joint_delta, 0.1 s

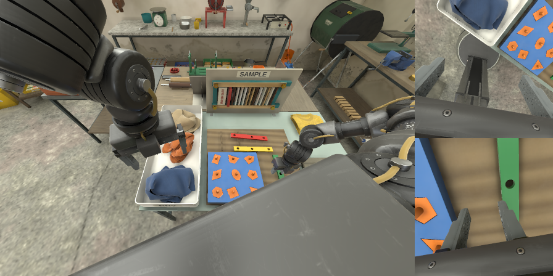R joints 62 80 -116 119 -43 -26 -43, 242 -481 88, -1 0 -100, -33 -94 0, 42. L joints 125 4 -87 128 -70 30 -139, 316 19 480, 0 0 -100, 0 -100 0, 110. Torso joints 902. Camera 117 -28 788, 54 -22 -81, -38 -93 0

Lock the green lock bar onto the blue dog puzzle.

R482535504437542556451500 L500500499499500500498500
